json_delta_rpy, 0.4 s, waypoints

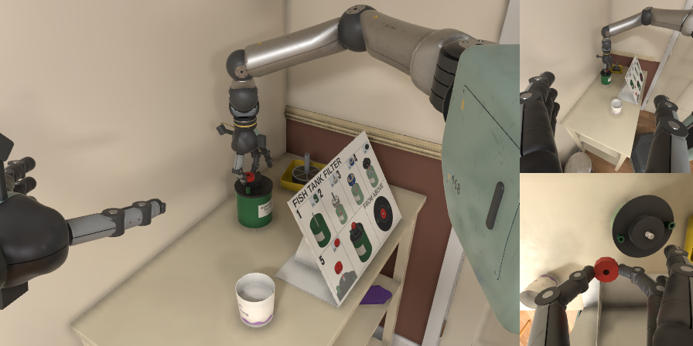R 473 -579 1032, -1 1 -100, -47 -88 0, 27, tips 0 -23 144, 23 81 144, 0 21 146, -23 78 145. L 579 86 1435, -15 -95 -29, -98 18 -7, 126, tips 0 76 145, 23 -74 147, 0 -74 147, -23 -74 147. Base. Camera 364 466 1713, 6 -84 -54, -100 -5 -3

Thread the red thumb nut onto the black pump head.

{"right": {"position": {"x": -4.1, "y": -71.9, "z": 14.1}, "rotation": {"roll": -0.5, "pitch": 0.1, "yaw": -4.6}, "grip": 0.10, "thumb": {"thumb_x": 0.0, "thumb_y": 20.0, "thumb_z": -7.1}, "index": {"index_x": 0.0, "index_y": -0.4, "index_z": 0.3}, "middle": {"middle_x": 0.0, "middle_y": -30.6, "middle_z": -14.2}, "ring": {"ring_x": 0.0, "ring_y": -0.2, "ring_z": 0.1}}, "left": {"position": {"x": 0.0, "y": -0.4, "z": 0.0}, "rotation": {"roll": 0.0, "pitch": -0.1, "yaw": 0.0}}}
